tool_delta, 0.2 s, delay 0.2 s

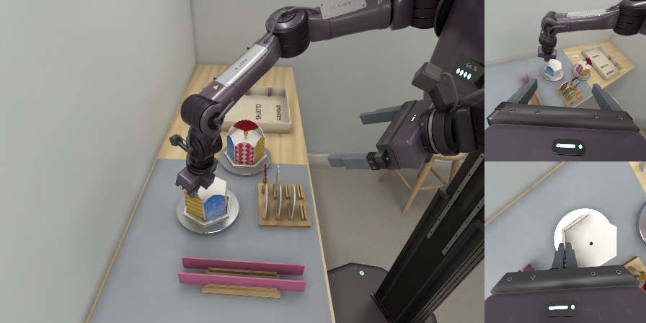R -134 620 594, -24 96 16, 54 -1 84, 2. L 193 305 422, -58 54 61, 62 -19 76, 110. Base. Camera 757, 1 65 76, 100 -1 0

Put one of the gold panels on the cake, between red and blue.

R496500514500500500498 L500500500 B500500500
